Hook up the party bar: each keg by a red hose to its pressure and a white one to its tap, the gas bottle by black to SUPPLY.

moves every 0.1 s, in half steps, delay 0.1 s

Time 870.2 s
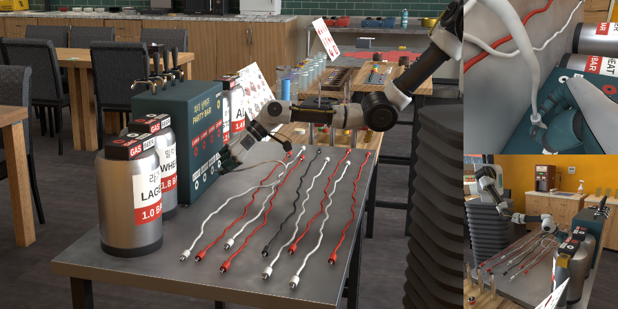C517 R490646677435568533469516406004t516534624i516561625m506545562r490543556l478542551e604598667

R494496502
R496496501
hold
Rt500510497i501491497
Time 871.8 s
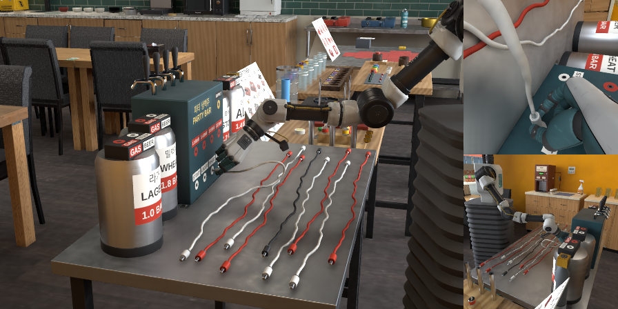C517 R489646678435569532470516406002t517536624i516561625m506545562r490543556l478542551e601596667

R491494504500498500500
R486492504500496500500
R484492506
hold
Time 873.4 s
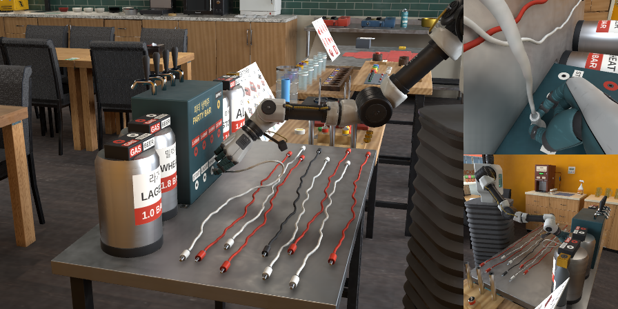C517 R488646678435568533470516406005t516534624i516562625m506545562r490543556l478542551e600596666

Ri500501500
R506496498i500499500
R517496493500498500500t500499500m500500501r500499501l500500501
R527498489m500499502r500499502
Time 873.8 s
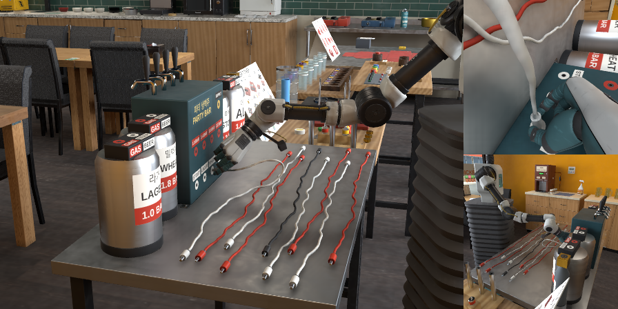C517 R488646678435568533470516406007t516532624i516563625m506545562r490543556l478542551e602597667

R530498487500498500500i499500500m500499505r500498504l501498503
R527498489t499499500m500499505r500499504
R516498492m500499505r500499504l500500502
R507498496t499499500m500499505r500499504l500500503
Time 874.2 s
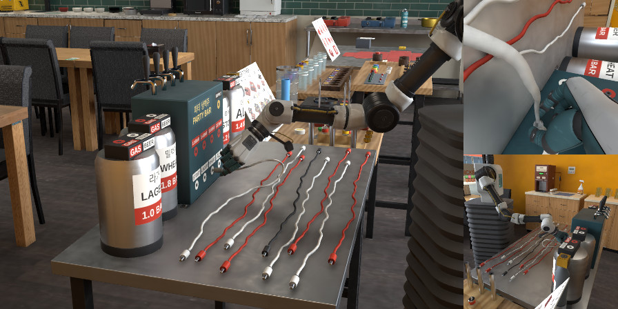C517 R493647676434568532471516406008t516531624i516563625m507544567r490541560l478540554e607601667

Ri500501500m500500505r500499504l500500503
R502496499m500500504r500499503
Rr500500502l500500502
R502492499m500500502r500500502
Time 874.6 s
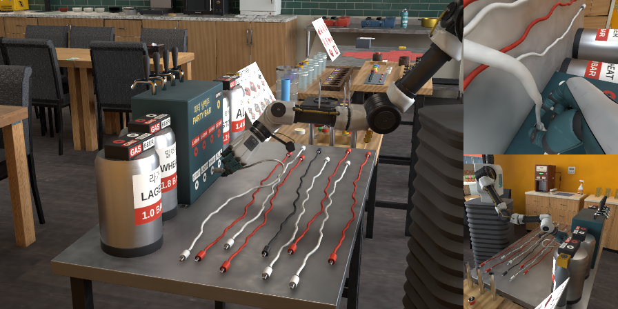C517 R493647676434568532471516406008t515530624i516564625m507543573r490540564l478541557e607601667

R502492499t500504500i500495500l501498503
R500492500
Rt500504500i500495500l501499501
R502496499t500504500i501494500
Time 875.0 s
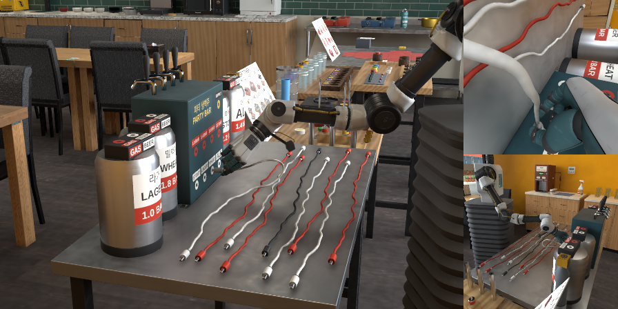C517 R493646676434568532471516406003t515534624i516560626m507543574r490540566l479539560e607600667

Rt500504500i501495500
Rt500504500i501494500
Rt499500500
Rt500507498i501491497m500500499r500500499
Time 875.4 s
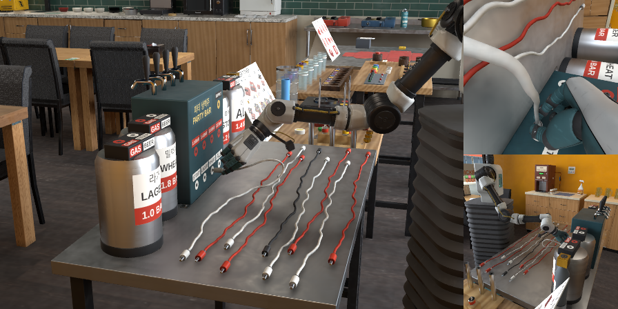C517 R493646676434568532471516406000t515536625i516556626m507543574r490540566l479539559e607601667

Rt501515495i502484494m500500497r500500497l500500497
Rt502520493i504481492l501500497
Rm500500497r500500497
R499498498m500500497r500500497l501501497
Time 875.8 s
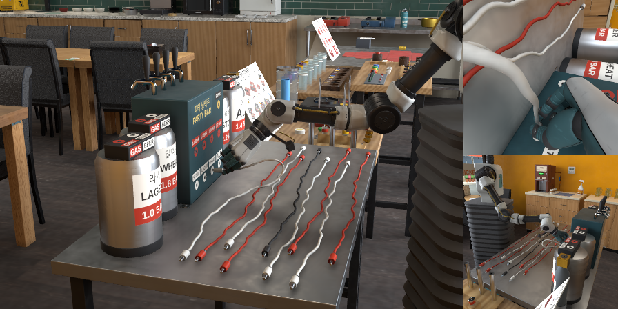C517 R493646676434568532471516406000t515537624i516554626m507543572r490540564l479539557e607601667

R499500498m500500497
R499500498m500500497r500500497l500500498
R497498499m500500497r500500497l500500498
R492496503
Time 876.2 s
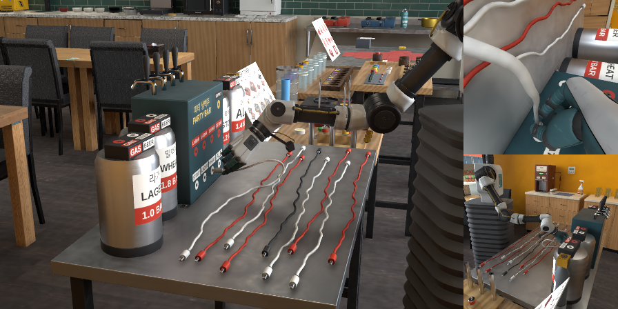C517 R493647676434568532471516406000t515537624i516554626m507544568r490540560l479540554e607600667

R488494503m500500497r500501497l500501498
R483492507
R478488507
R475488510501500502500m500501498r500501499l500501499
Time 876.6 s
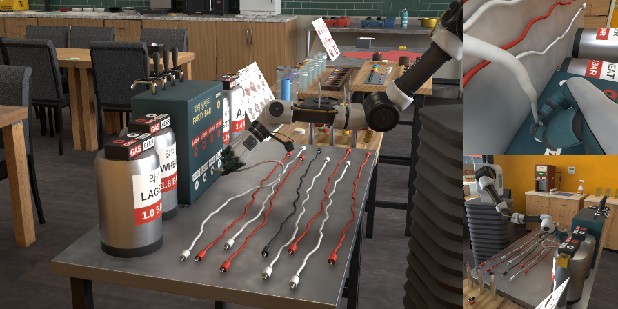C517 R493647676435569532471516406000t517537624i516553626m507544565r490541557l479541552e605599667

R473488511
hold
Rm500501499r499501499
hold
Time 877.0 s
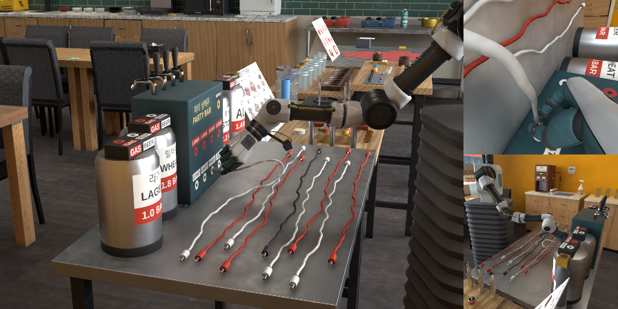C517 R492647676436570531472516405000t518537625i517552625m507545562r490542556l478542551e603598667

hold
R474488508
R471488507
R470486508
R475486510
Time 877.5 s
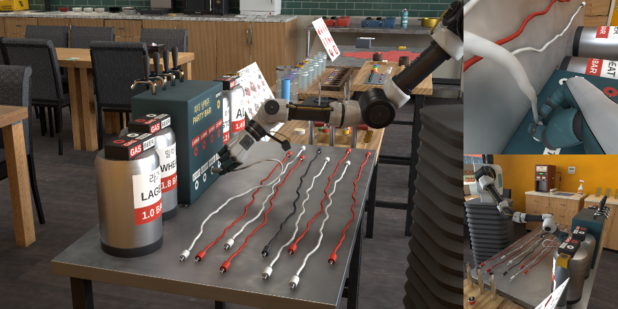C517 R491647676436570531472516405000t519536625i517552625m507545562r490542556l478542551e602597667

R475484510
hold
hold
R483486507
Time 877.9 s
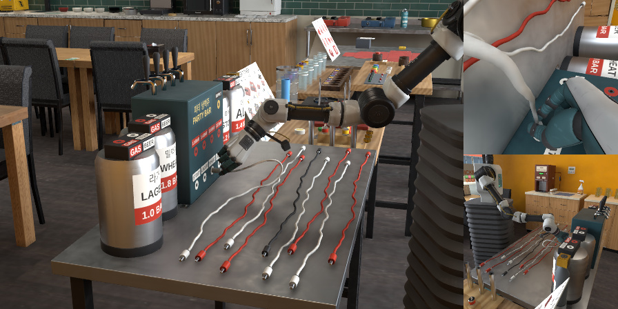C517 R490647676436570531472516405000t519536625i517552625m507545562r490542556l478542551e601596667

R489490505
R496494501
R502496499502500503500i502484493r500501500
Rt498513496i501490496m500499503r500500501l500499501
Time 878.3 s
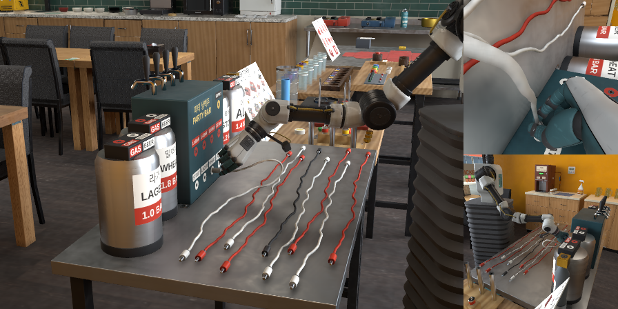C517 R491647676435569532472517406000t518537625i518552625m507545562r490542556l478542551e604598667

Rt497502498i499502499m500499506r500499506l500499503
Rt497493500i497511500m500498508l501497506
Rt498492500i498512500m500500506r500499504l501498507
R501492497t498492500i498512500m499501504r500498504
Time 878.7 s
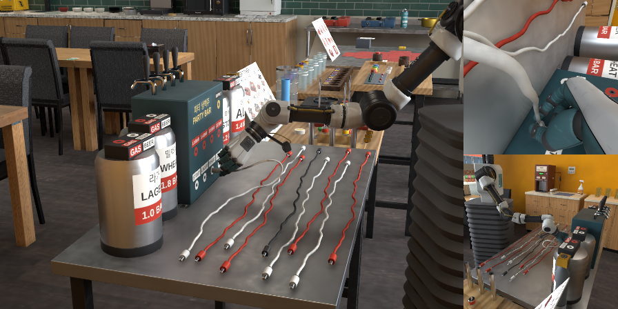C517 R491647676435569532471517406004t516532624i516560625m507544570r490541562l479539557e604598667

Rt498494500i499505500m500500502
Rt499498500i500501500m500500502r500500502
R503494498i500500501r500501502
R510478493m500500502
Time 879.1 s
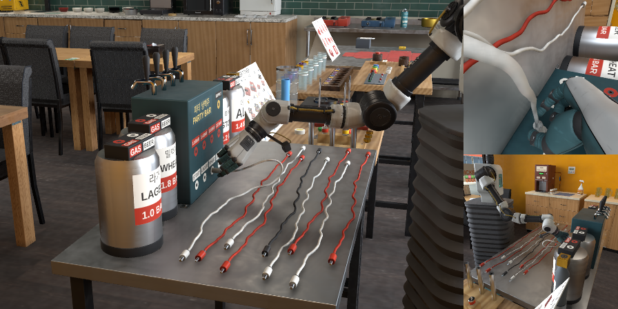C517 R491647676435569532471517406012t515528624i515565625m507544573r490540565l479539559e604598667

R517460486498502501500
R522448483490510499500
R523442480480522499500
R521442481472530497500
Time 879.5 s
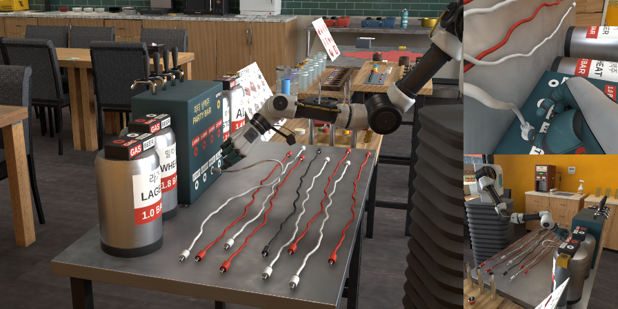C517 R495637673437571532464510407012t515528624i515566626m507544574r490540566l479539559e609602667

R519448482466536499500
R516448484462538501500
R518450483460538501500
R520450484460536501500
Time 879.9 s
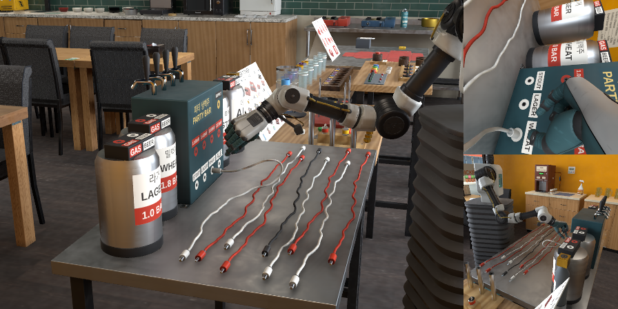C517 R499627670446579527440486421012t515528624i515566626m507544574r490540566l479539559e615605667

R522450485460536501500
R522448485460536501500
R522450485461534502500
R520454487462530504500
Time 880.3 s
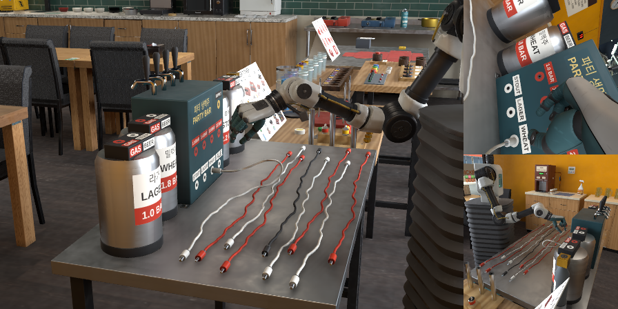C517 R503617666450585516423465446012t515528624i515566626m507544574r490540566l479539559e620608666

R519460489463526503500
R513468491472520502500
R510480493484512501500
R507488496491506501500
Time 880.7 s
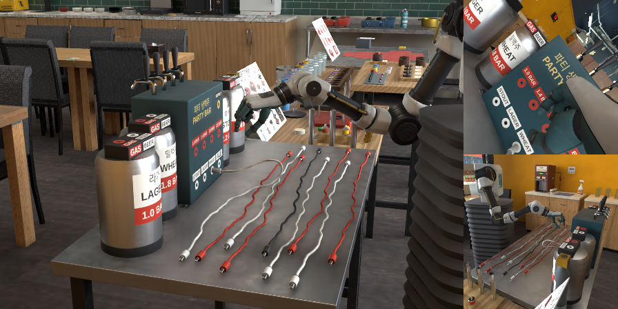C517 R506611664450587505417455467012t515528624i515566626m507544574r490540566l479539559e623609666

hold
hold
hold
B503502504
B510506515
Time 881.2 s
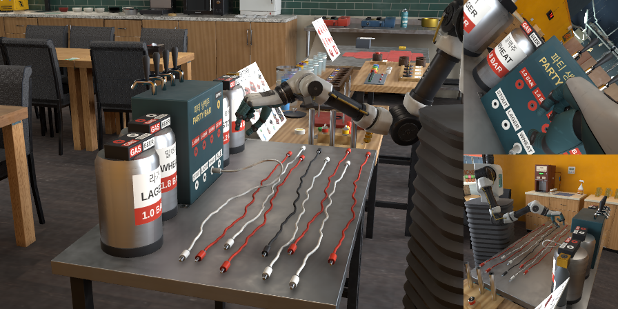C517 R506611664450587504417454468012t515528624i515566626m507544574r490540566l479539559e623609666

B520513531
R493500493502500499500 B529520546
B536525557
R494500492 B540528563
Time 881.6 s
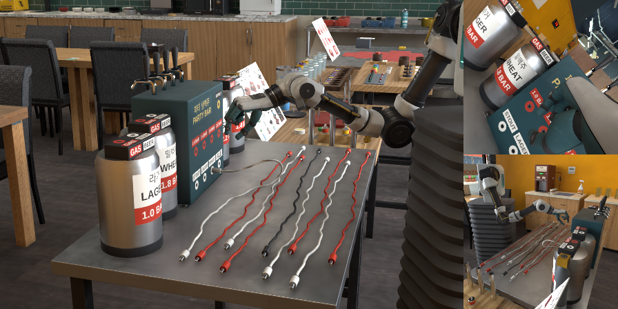C517 R492610641450587499421454459012t515528624i515566626m507544574r490540566l479539559e604609650

B540529564
B538527561
B533523553
B525517539
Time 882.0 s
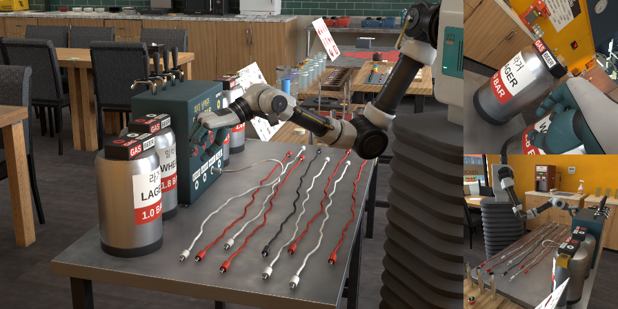C517 R472611593451587490430455445012t515528624i515566626m507544574r490540566l479539559e582609627

B515510524
B505504510
hold
hold
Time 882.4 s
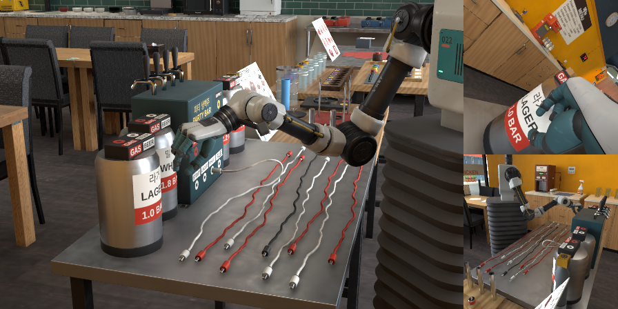C517 R469611578452587487433454441012t515528624i515566626m507544574r490540566l479539559e578610621

hold
hold
hold
hold
